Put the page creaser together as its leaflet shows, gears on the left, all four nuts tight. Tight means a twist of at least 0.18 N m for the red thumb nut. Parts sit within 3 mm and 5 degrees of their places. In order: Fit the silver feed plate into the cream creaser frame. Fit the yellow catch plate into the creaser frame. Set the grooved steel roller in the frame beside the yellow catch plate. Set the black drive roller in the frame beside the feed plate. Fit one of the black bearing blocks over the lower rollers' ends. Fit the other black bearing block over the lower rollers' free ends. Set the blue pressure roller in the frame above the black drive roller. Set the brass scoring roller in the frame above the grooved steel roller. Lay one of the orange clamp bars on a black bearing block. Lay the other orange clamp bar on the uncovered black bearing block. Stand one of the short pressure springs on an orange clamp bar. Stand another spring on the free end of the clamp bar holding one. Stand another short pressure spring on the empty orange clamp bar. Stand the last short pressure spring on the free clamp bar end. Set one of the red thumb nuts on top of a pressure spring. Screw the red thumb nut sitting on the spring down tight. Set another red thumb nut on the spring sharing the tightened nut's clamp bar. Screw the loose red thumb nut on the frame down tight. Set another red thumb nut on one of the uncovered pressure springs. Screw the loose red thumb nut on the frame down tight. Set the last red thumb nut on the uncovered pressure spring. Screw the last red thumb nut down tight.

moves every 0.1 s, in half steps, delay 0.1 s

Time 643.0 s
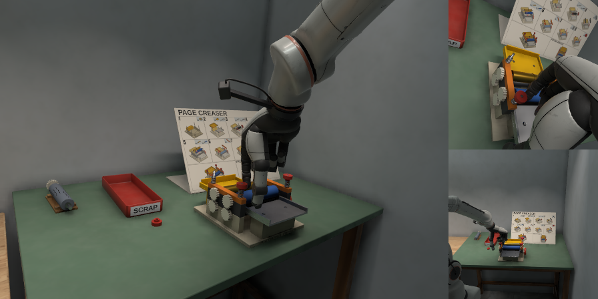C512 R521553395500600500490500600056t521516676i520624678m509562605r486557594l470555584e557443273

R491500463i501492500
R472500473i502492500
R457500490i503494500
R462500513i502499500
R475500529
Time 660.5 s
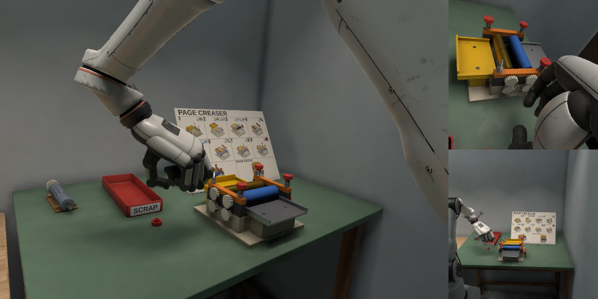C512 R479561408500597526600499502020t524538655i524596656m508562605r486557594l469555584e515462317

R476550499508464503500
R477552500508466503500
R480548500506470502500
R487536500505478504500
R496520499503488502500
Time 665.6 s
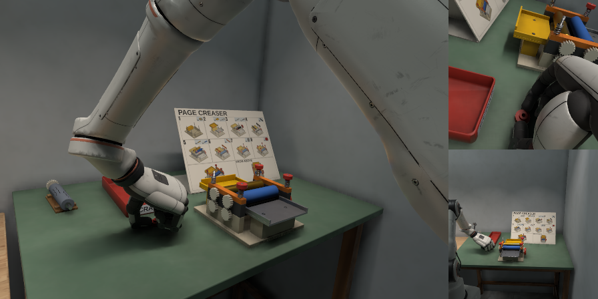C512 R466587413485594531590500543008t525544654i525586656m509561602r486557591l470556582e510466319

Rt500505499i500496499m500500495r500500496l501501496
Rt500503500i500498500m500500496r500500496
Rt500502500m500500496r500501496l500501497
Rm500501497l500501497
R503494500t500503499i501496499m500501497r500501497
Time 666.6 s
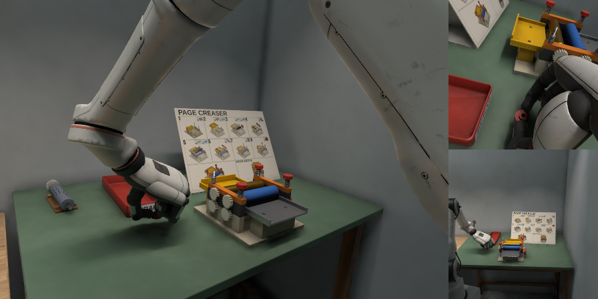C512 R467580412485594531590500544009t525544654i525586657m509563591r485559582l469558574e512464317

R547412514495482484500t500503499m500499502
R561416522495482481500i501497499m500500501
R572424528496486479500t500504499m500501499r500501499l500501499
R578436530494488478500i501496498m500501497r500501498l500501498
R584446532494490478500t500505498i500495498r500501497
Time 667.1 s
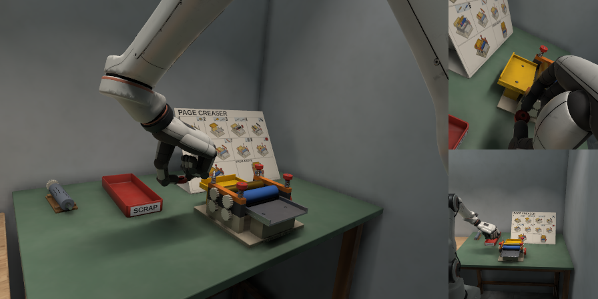C512 R483558417497597525581488558008t524545654i526586657m509563593r486560583l469558575e524455311

R589452536493494479500t500506498m500501498
R591458536492496478500m500500498l500501499
R593466537492498478500t501507498i501494498m500500499r499501499
R595472538492500478500
R596478537490500480500
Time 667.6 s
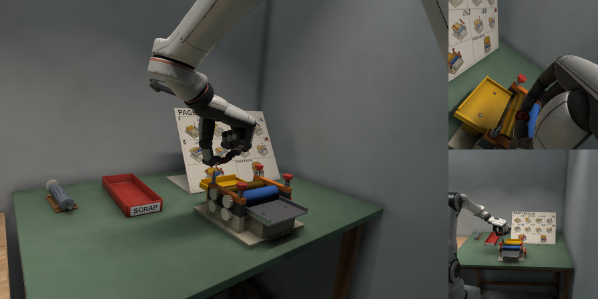C512 R508546427515598516574478564008t524546654i525585657m509564589r485561580l469560573e532452311

R596484537489500479500
R598486541489502479500
R598492541486502479500
R598496541485502481500
R598502541485502481500
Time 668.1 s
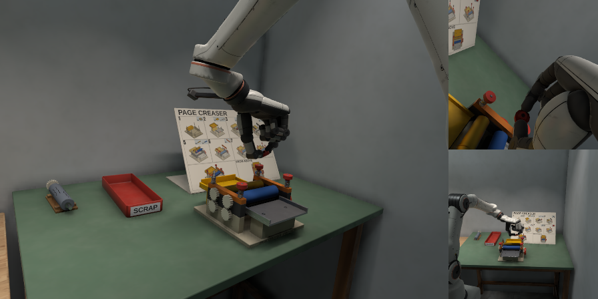C512 R533543436531595505570474567007t525546655i525585657m509564589r485561580l469560573e536454319

R599506542485502481500
R596510539484502482500
R596514539482502481500
R596520539481502482500
R598526541481502482500
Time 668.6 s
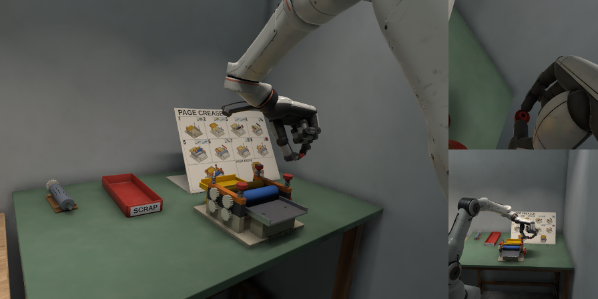C512 R561544446546588487567475570007t525546655i525585657m509564589r485561580l468560573e539462332

R595532541478500483500
R592538538477498484500
R589546539477498484500
R586554536475496483500
R580564534472494483500
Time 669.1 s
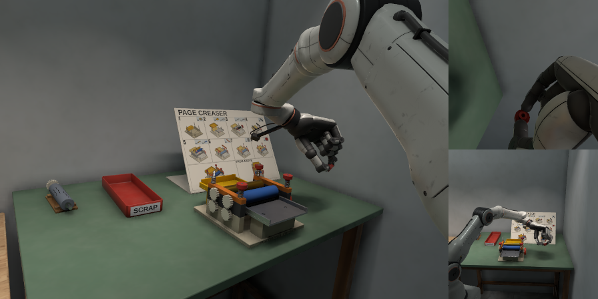C512 R591555457559573465564484575007t525546655i525585657m509564589r485561580l468560573e545478350

R574572532472494483500
R563582529471492485500
R548586522473490486500
R530578513480492490500
R514562505489494494500
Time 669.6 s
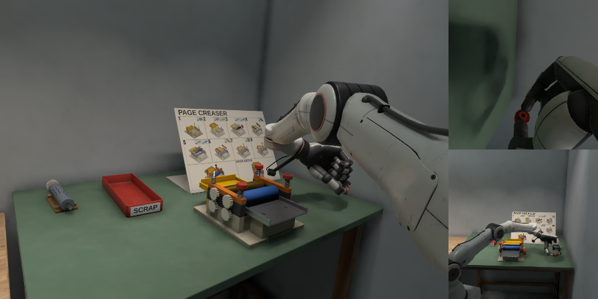C512 R609575463569553450559499581007t525546655i525585657m509564589r485561580l468560573e551507365

R503536502
R499514502
R497502500t500504499i501495498
Rt500502499i501497498m500500501r500500501l501499501
Rm500499503r500499502l501499502
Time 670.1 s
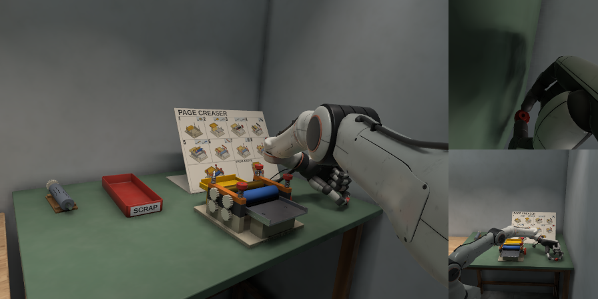C512 R610581464571550450557501582008t525545655i525585657m509564589r485561580l469560573e551516367

Rm500499504r500499503l501498503
Ri500497499
R498498496
hold
Rm500500501r500499501l501500501
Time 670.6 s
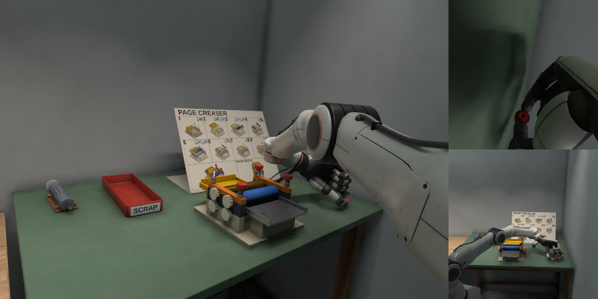C512 R610582464571551451557500582008t524545655i525585656m509563593r485560583l469558576e551515367

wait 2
R500502497
R500506497
R500506497
R498504499
R498502499
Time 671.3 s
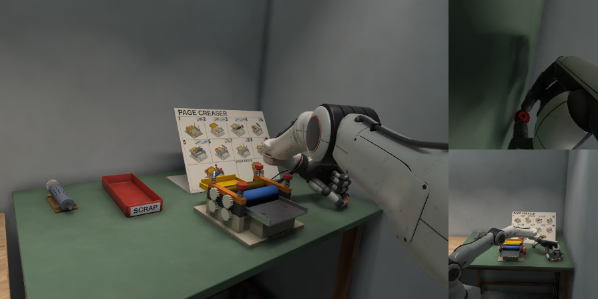C512 R610583464571550451557501582008t524545655i525585656m509563594r486559584l469557576e551516367

R500502497
hold
R500502497t500504499
R500498497i501496499r500501499l501500499
Rm500500499r500501498
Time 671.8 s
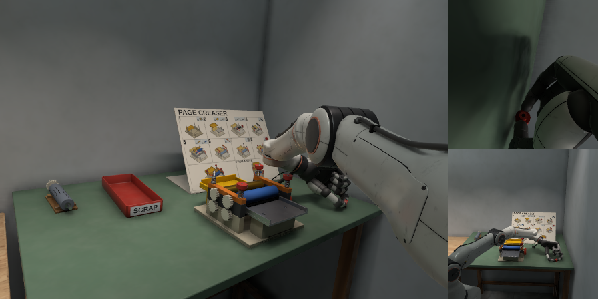C512 R610584464571551451557500582008t524545655i525585656m509563594r486559584l469557576e551517368

Rl500501499
Rt500504498m500501498l500501499
hold
hold
Rt500502499i500498499
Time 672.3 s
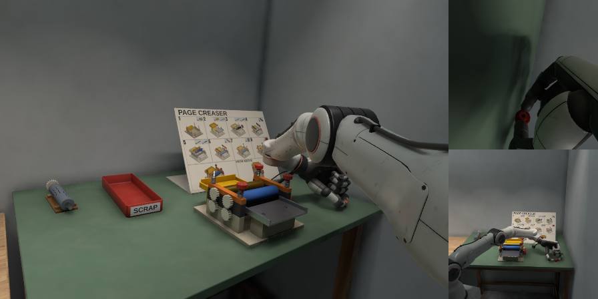C512 R610584464571551451557500582008t524545655i526585657m509563592r486560583l469558575e551517367

Rt500500501i500499500m500499501
Rt500499500i500501500
Rt500498500i500502500
Rt500498500i500503500
Rt501497500i500503500
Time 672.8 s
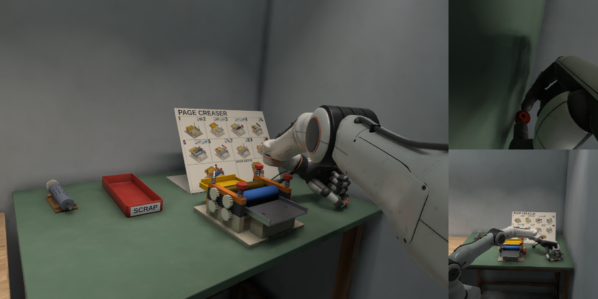C512 R610584464571551451557501582010t524543655i525587657m509563593r486560583l469558575e551517367

Rt500492500i499509500m500500505r500498503l501498503
Rt500494500m500499508r500498507l501498505
Rt500497500m500500508r500500505l500499505
Rm500500506r500501505l500500504
Rm500500504r500500503
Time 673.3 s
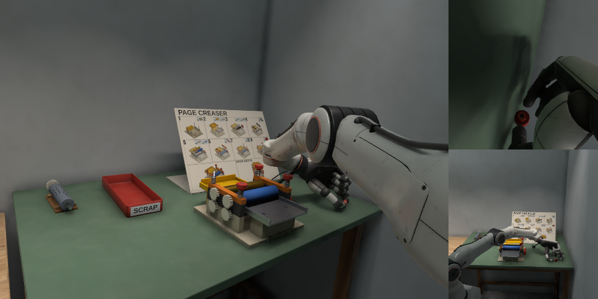C512 R610584464571551451557500582021t524537655i524596657m509562601r486559588l469557580e551517367

Rm500500503r500500503l501500502
Rr500499502l501500502
Rr500499502
Rl500499502
Rr500499501
hold
R502496497505500506500r500500501
R504492495512500517500
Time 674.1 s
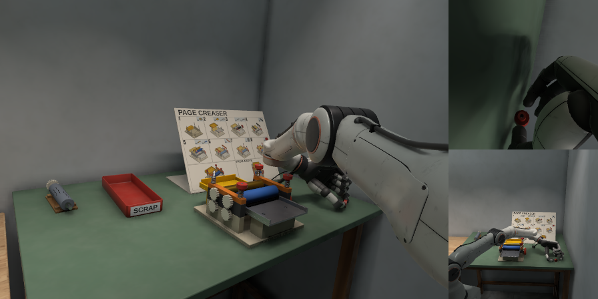C512 R610584464570551451557501582021t524537655i524596657m509562605r486557593l469555584e551517367

R506488495518500526500l501500500
R505490494521500532500
R505490494521500532500
R505490494522500530500
R506490495522500530500
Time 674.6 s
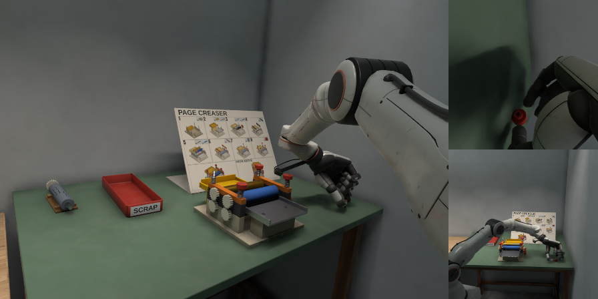C512 R610583464555574461557501582021t524537655i524596657m509562605r486557594l470555584e556498362

R508490493521500532500
R505492494521500532500
R504494495521502532500
R504496495521502532500
R504498495521500532500
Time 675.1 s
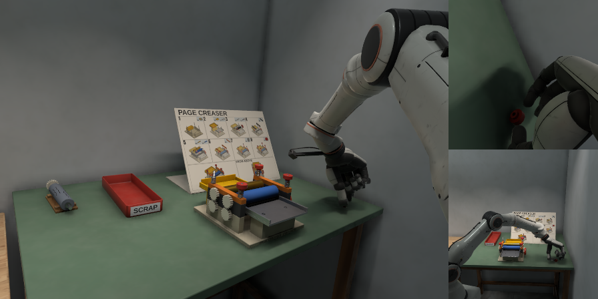C512 R610583463531592477557501582021t524537655i524596657m509562605r486557594l470555584e563483354

R504498495522500530500
R505496496522500530500
R504498495521500532500
R504498495521500532500
R502498497519500530500
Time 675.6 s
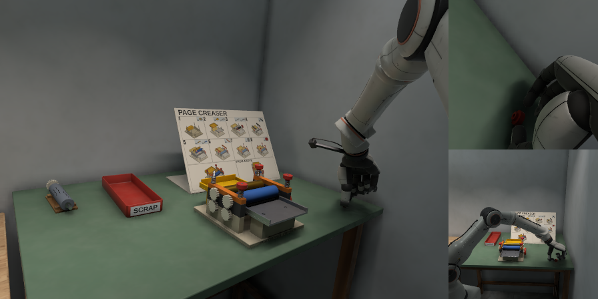C512 R610584464504600497557501582021t524537655i524596657m509562605r486557594l470555584e569474346

R502498497519500528500
R502500497518500526500
R501500496516500522500
R502500497512500520500
R501498498512500517500
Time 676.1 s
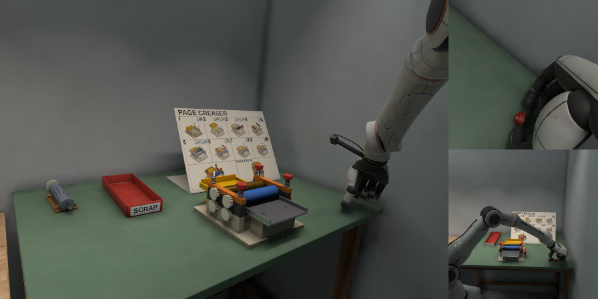C512 R609584464481597513557500582021t524537655i524596657m509562605r486557594l470555584e575471341

R500498497512500517500
R500500497514500518500
R501500498512500520500
R501500498512500520500
R500498497514498521500
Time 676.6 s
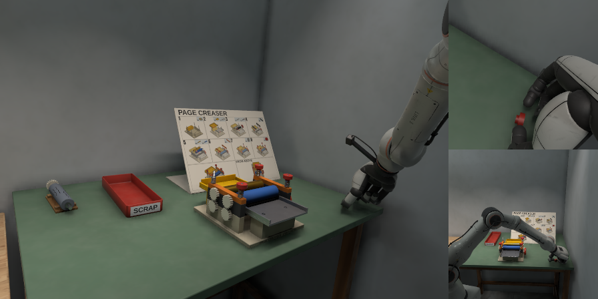C512 R609584465466591523557501582021t524537655i524596657m509562605r486557594l470555584e580471340

R500498497517500524500
R503496500514500518500
R500496500507500508500
hold
hold
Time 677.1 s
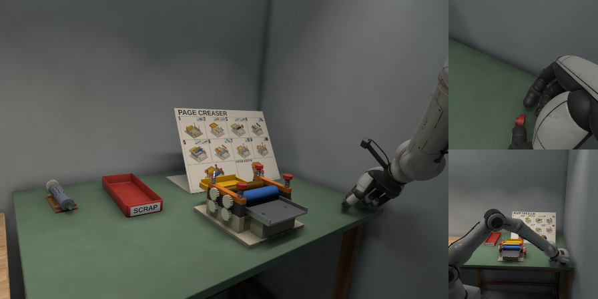C512 R608584465454583531557501582021t524537655i524596657m509562605r486557594l470555584e584473340

R498500496502498501500
R498502496502496501500
R498502496500496500500
R497502498500496500500
R495502496500496500500
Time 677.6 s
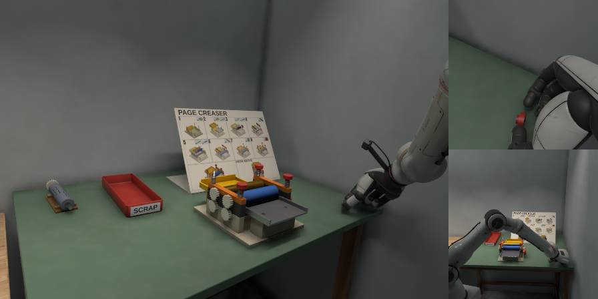C512 R608584465453583531555501584021t524537655i524596657m509562605r486557594l470555584e585474340

R495502496501496498500
R498500496501496498500
R498502496500496500500
R497502498500496500500
R495500496500496500500
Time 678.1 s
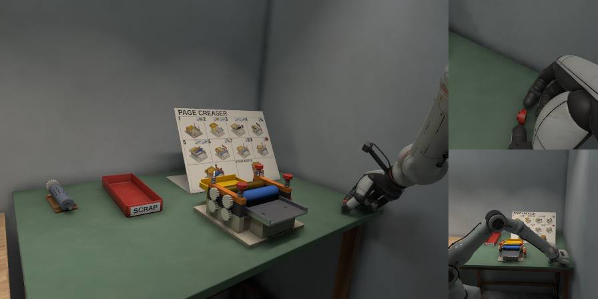C512 R607586464452583529552500586021t524537655i524596657m509562605r486557594l470555584e586475340

hold
R500498497
Rt500503500i500496500
Rt500505500i500494500
hold
Rt500503500i500494500
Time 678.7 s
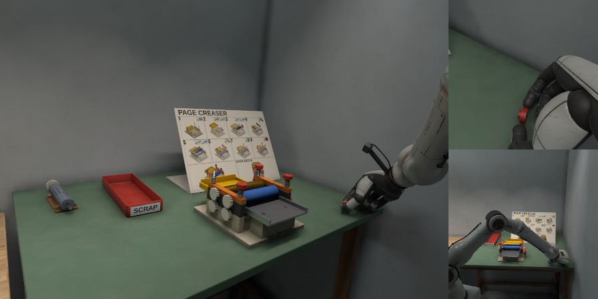C512 R607586464452583528550500586017t524539655i524593657m509562605r486557594l470555584e586475341

Ri501494500
Rt500502500i501494500
Rt500503500i501494500
Rt500499500i500498499
Rt500502498i500497497m500500499r500500499l500500499
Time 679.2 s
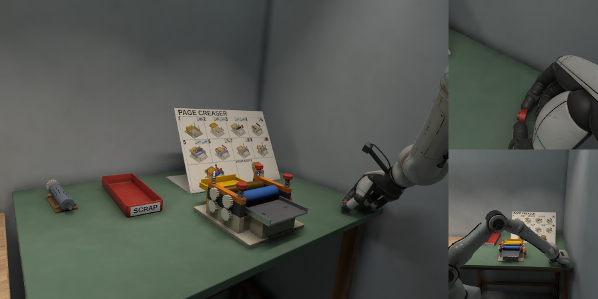C512 R607586464452583528550500586010t524543655i525586658m509562605r486557594l470555584e586475341

Rt501505497i501494496m500500495r500500496l500500496
Rt501507497i501493497l501501496
Rm500500495r500500496l501501496
Rt500508498i501493497m500500496r500500496l501501496
Rm500500496r500500496
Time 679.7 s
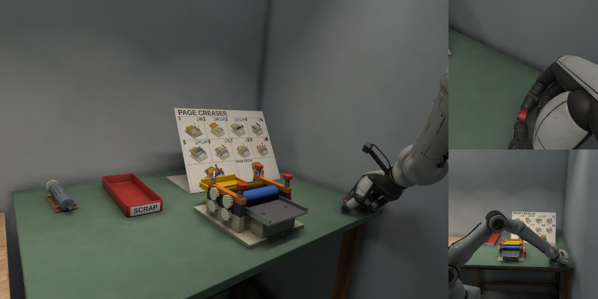C512 R607586464452583528550500586008t525543654i525584656m509562600r486557590l470556580e586475341

Rm500500496r500501496l500501497
R500496497t501507498i501492497m500500496r500501496l500501497
R500490497m500500496r500501496l500501497
R501480496m500500496r499501496l500501497
R506464492
